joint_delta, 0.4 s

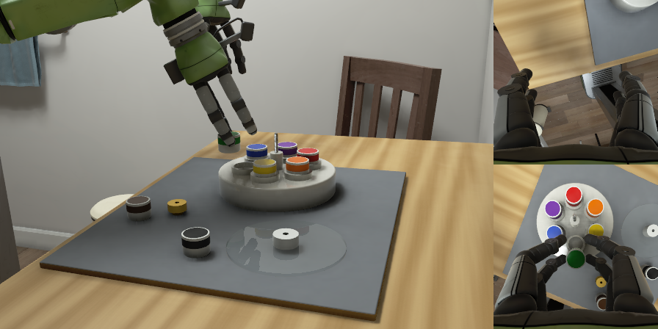R joints -34 -22 58 67 24 -95 127, 488 53 115, 38 17 -91, 42 -91 0, 26, tips 18 -21 146, 18 21 147, -18 23 147, -18 -23 147. L joints 29 -37 57 99 120 160 159, 346 301 166, 11 -12 -99, -28 -96 9, 126, tips 18 74 147, 18 -74 147, -18 -74 147, -18 74 147. Torso joints 810. Base. Camera 771 -701 311, -32 90 -30, 94 33 -3

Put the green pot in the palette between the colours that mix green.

R502512495490499503497501t500500500i500500500m500489497r500510497 B500500500
